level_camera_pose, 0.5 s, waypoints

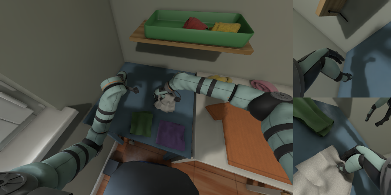R 62 514 348, 4 100 1, -96 4 27, 0, tips 13 36 102, 18 47 104, 3 48 103. L -133 394 389, -4 93 37, 11 37 -92, 44, tips 12 -11 105, 18 -68 105, 3 -68 106. Base. Head 9 41. Camera 1266, -3 81 58, 100 4 0
R516629337504600501404504527000t500500500i500500500m500500500 L467598347496593537511537408044t500500500i500500500m500500500 B500500500 E500500

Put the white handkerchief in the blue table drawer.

R517623337504600500404504527000t501512495i499491497m501497499 L467599347496593537511537408044 E498501
